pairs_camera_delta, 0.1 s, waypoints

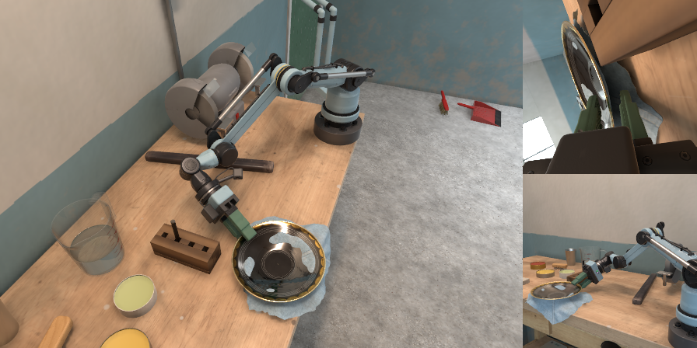R -35 148 833, 66 75 -10, -35 42 83, 27. Camera 713, -1 -73 -68

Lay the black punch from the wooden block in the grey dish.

position x=-21 y=-24 z=+2 rotation rx=+0.1 ry=-0.4 rz=+0.0
